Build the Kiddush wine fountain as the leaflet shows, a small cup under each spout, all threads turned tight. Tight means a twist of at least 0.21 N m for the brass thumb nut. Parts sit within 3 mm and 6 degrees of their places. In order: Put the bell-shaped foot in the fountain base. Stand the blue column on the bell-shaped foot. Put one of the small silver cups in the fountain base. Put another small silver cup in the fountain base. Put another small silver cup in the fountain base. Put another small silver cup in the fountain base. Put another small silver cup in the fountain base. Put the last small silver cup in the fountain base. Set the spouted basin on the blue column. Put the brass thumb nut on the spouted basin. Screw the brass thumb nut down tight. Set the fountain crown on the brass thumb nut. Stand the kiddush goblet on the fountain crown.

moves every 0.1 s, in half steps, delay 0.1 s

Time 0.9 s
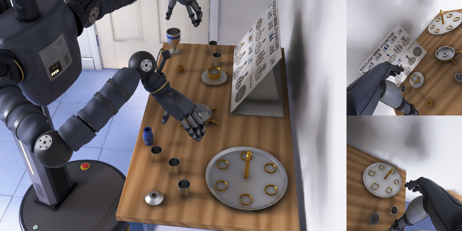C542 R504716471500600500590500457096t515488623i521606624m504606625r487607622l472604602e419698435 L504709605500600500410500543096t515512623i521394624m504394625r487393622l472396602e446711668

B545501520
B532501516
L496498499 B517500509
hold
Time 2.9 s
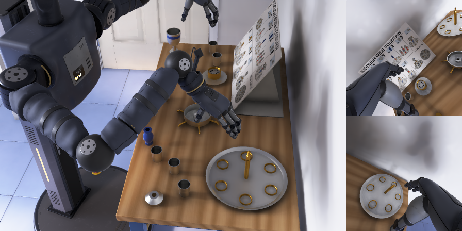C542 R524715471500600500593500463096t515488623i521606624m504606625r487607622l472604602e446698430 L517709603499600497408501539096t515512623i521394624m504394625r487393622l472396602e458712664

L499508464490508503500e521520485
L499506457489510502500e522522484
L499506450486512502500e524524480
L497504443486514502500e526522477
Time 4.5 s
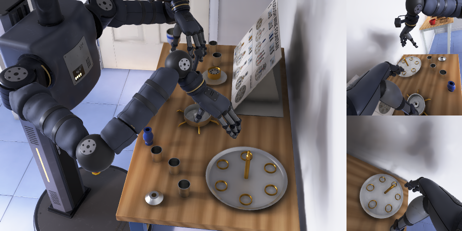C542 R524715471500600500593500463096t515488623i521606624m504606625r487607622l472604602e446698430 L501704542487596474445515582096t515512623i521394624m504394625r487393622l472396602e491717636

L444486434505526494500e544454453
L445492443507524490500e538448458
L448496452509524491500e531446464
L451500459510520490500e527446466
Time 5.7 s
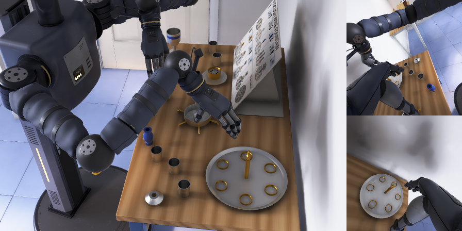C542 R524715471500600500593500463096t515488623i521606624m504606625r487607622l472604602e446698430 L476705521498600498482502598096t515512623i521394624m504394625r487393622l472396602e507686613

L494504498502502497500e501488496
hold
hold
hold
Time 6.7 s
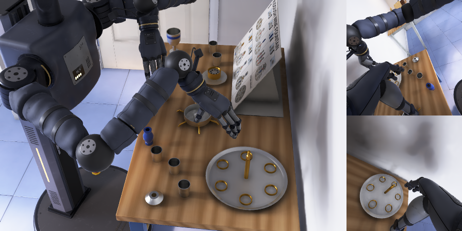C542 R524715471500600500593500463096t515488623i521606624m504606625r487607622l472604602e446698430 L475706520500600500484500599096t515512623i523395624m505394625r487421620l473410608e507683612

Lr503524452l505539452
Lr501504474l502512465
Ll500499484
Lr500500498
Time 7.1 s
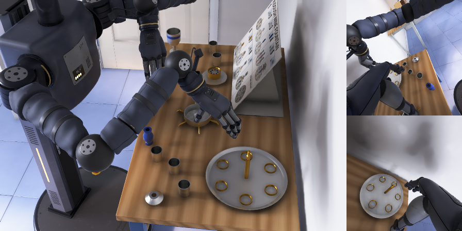C542 R524715471500600500593500463096t515488623i521606624m504606625r487607622l472604602e446698430 L475706520500600500484500599096t515512623i523394624m506394625r490460567l479462564e507683612

Rm500499500 Ll500499497
Ri498500500m500485500r500492501l500499501
Ri496500500m500453485r500462496l502480507
Ri495500500m501446465r502438471l505448498
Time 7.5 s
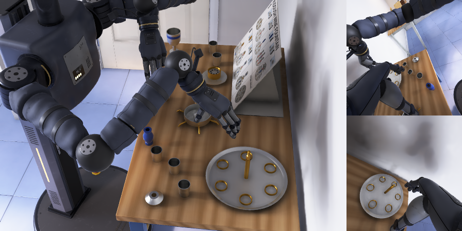C542 R524715471500600500593500463096t515488623i520606624m504595625r487600622l472603603e446698430 L475706520500600500484500599096t515512623i523394624m506394625r490460566l478461560e507683612

Rm502460454r502448450l507439471
Ri498500500m502484466r503476452l505461452
Rl502488465
Rl500500484
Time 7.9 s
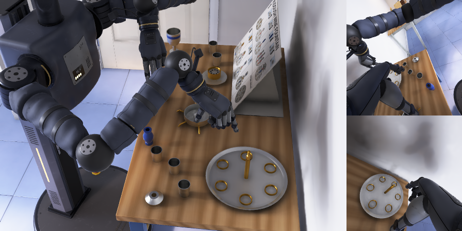C542 R524715471500600500593500463072t515488623i516605624m506544577r490540570l479538569e446698430 L475706520500600500484500599096t515512623i523394624m506394625r490460566l478461560e507683612

Rm500500498l500501495
R491508496t500508501i500492501m500500499 L498506499t500492501i500511501m500508500
R477522488504500498500t500512501i500489501 L498518496500502500500t500488501i500515501m500512500
R458538479508500496500t500508501i500492501 L496536492500504500500t500487501i501513500m500512500
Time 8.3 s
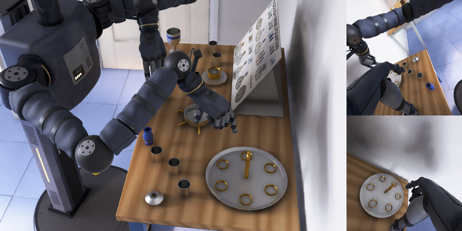C542 R523717471500600500593500463064t515493624i515600625m506544574r490540566l478539560e445698429 L475707520500600500484500599092t515507624i523402626m506399625r490460566l478461560e507683612

R438554470511500495500t500506500i500495500 L492550487500506500500t500488500i501511500m500512500
R424566462515500496500t500504501i500494501r500500499l501500499 L490562483500506500500t500488500i500505500m500512500
R415574458519500494500t500512501i500487501m500500498r500501498l501500498 L490574483500508500500t500495500i500505500m500505500
R409578456520500492500t500501500i499500500m500499500r500501500l500500499 L489582482500510500500t500495500i500503500m500505500
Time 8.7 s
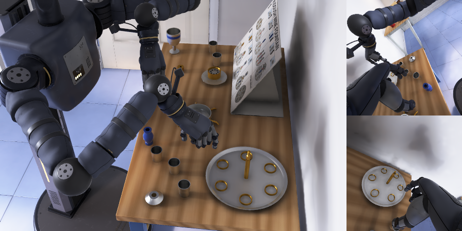C542 R510729464504599509593500462051t515501625i515591626m506544574r490540566l479539560e431707419 L474718517500600500488500599062t515492624i524414625m506414625r490460566l478461560e508689611

R409578456520500492500i500504499m500500501r500500501 L490586480500512500500t500492500i500505500r500500499l501500499
R410578457520500492500i500506499m500500501l500500501 L490584480500510500500t500498500i500501500l501500500
R411580455519500494500 L490582483500510500500t500492499i499505499m500505499l500500499e496546492
R418580460516500495500e362476479 L492574484500508500500t500502500i500499500m501500500l500501500
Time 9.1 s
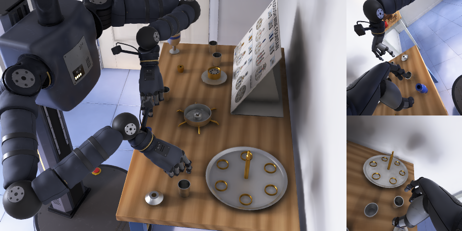C542 R491745456510597524593500462051t515502625i515592625m506543574r490540566l479539559e401715409 L471736513500600500496500600054t515487624i524418625m506418625r490460566l479461559e507701608

R430576467515500493500 L493562485500506500500t500503500
R449566475512500494500 L495548489500506500500
R469554485510500497500 L496536492
R486536492 L498522496
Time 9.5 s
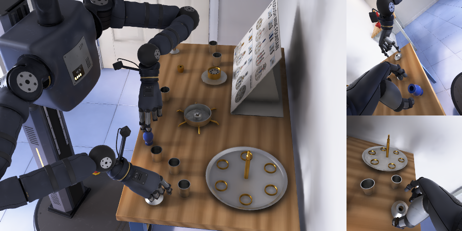C542 R477760449514593533593500462051t515502625i515592625m506544574r490540566l479539560e377710406 L470749510500600501501499600055t515488624i524418625m507418625r490460566l479461559e506709606

R497516498
R500504500 L500502500
hold
hold
R500514500t500504500i500494500
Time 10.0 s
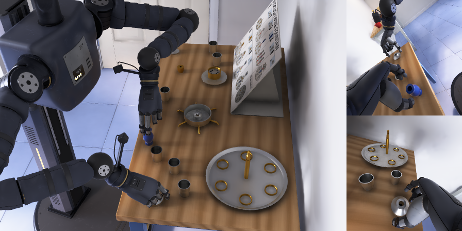C542 R476764449514593534593500462051t515502625i515592625m506544574r490540566l479539560e374710407 L470751510500600500501500600056t515488624i524418625m507418625r490460566l479461559e506711606

R502530501500498500500
R500530500t500504500i500494500
R500520500t500504500i500494500
R500510500t500504500i500494500
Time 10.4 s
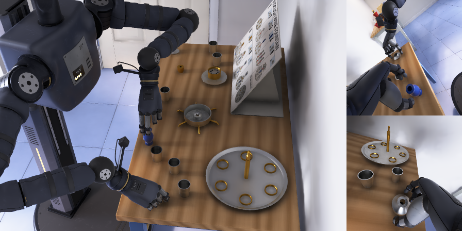C542 R476768449514593535593500463044t515505625i515586625m506544574r490540566l479539560e374711407 L470751510500600500501500600056t515488624i524418625m507418625r490460566l479461559e506711606

Ri500495500
Rt500504500i500495500
Ri500495500
Rt500504500i500495500
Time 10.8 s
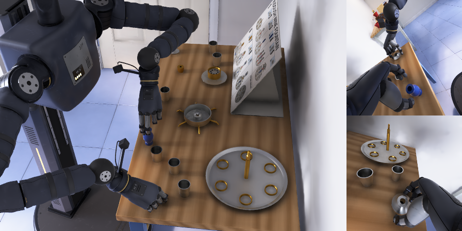C542 R476770449513593535593500463039t516508625i515580625m506544574r490540566l479539560e375712407 L470751510500600500501500600056t515488624i524418625m507418625r490460566l479461559e506711606

Rt499504500i500495500
Rt499500500i499500500
Rt500505500i501495500m500500499r500500499l500500499
Rt500511499i501490498m500500497r500500497l500500497
Rt501515499i502486498l501500497
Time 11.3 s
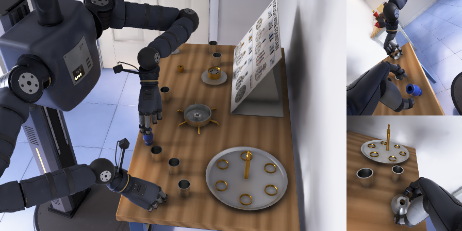C542 R476769449514593534593500463035t515510625i515577625m506544574r490540566l479539559e375712407 L470751510500600500501500600056t515488624i524418625m507418625r490460566l479461559e506711606

Rm500500497r500500497
Rt500516498i501485497m500500497r500500497l501501498
R502496501m500500497l500500498 Lt500495500i500504500m500504500
R503478502500502500500m500500497r500500497l500500498 Li500505500m500505500
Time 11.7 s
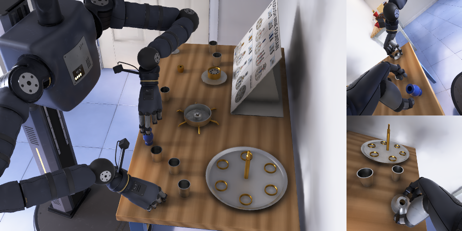C542 R476770449513593535593500463033t515511624i515575625m506544569r491540562l479540556e375712407 L470751510500600500501500600056t515488624i524418625m507418625r490460566l479461559e506711606

R512452504500504500500t501516498m500500497r500500497l500500498 Lt500495500i500505500m500505500
R539428508498508499500 Lt500499500i500501500m500501500
R567418517500512500500m500500497r499501497l500501498 Lt500495500i500502500m500502500l500499499
R590418523500514500500e606530508 L502500501t500498500i500503500m500502500l500499500
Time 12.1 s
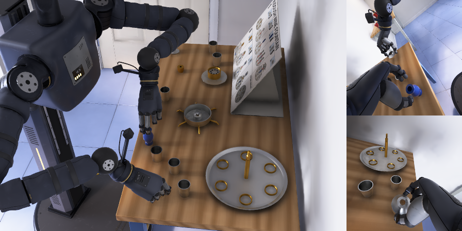C542 R482759450515593534591500459033t515511624i515575625m506544566r491540559l479540553e378712407 L470751510500600500501500600046t515483624i524423625m507423625r490460566l479461559e506711606

R604422526500518500500e627526516 Lt500496500m500503500
R611428531500520500500m500501498r500501499l500501499 Lt500501500i500501500m500501500r500500501l500500501
R614434531500520500500 Lt500501500
R616440530498520499500 Lt500501500
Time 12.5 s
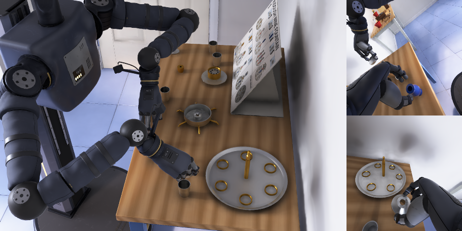C542 R504743456519593532585501448034t515511624i515575625m506544563r490541557l478541552e403718410 L470751510500600500501500600041t515481624i524425625m507425625r490460566l478461560e506711606

R620446533498520499500r500502499
R623456532498520499500
R623466532498518499500e612470571
R612482529498516499500e593470570
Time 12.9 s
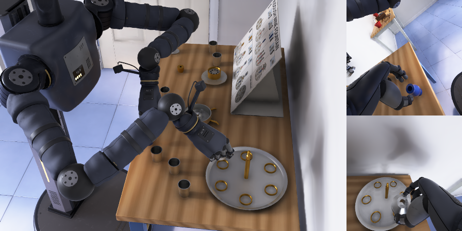C542 R530732462523593528577501436034t515511624i515575625m506545563r490543556l478541551e432716422 L470751510500600500501500600041t515481624i524425625m507425625r490460566l478461560e506711606

R594498524500512497500
R564518514500510497500
R535530506
R513524499
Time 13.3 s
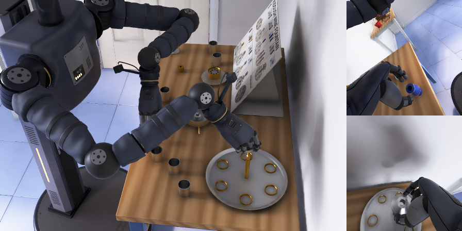C542 R548733467525593526571500430034t515511624i515575625m506545563r490543556l478541551e448712436 L470751510500600500501500600041t515481624i524425625m507425625r490460566l478461560e506711606

R502510497501502498500
hold
hold
R501504498 L500516503498500499500t500496500i500504500m500504500
